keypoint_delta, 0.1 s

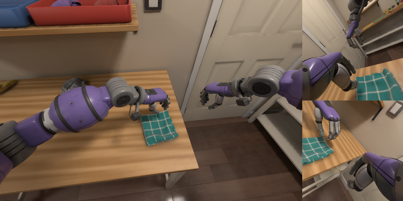R 246 418 344, 0 100 0, -59 0 81, 17, tips 15 31 123, 21 62 125, 4 64 124, -12 66 121. L 42 424 323, 21 97 11, -83 24 -50, 22, tips 15 -28 124, 21 -64 125, 4 -65 125, -12 -66 121. Base. Head -6 49. Camera 1320, 0 75 66, 100 0 0

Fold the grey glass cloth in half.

R497500504503500496497500504t499497501i500503501m500501500r500500500 L482496512495500500482505504t500496500i500502500m500500500r500500500 B500500500 E500499
